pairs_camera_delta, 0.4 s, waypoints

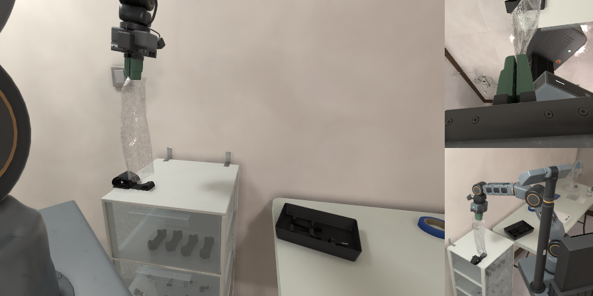R -232 -191 585, -16 94 30, 97 20 -12, 2. Camera 429, 2 -96 -28

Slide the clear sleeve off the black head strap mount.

position x=+6 y=+0 z=-2 grip=+1
